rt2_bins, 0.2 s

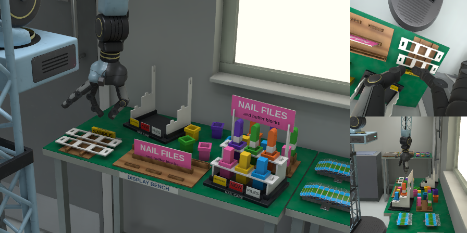R 479 53 912, -3 9 -100, -37 93 9, 14, tips 0 -20 176, 30 125 157, 0 18 178, -30 125 157. Camera -756 -957 1605, 78 48 -41, 53 -85 2

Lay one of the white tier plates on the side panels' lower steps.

0 120 134 125 127 128 158 231 128 128 128 128 128 128 128 128 128 128 128 128
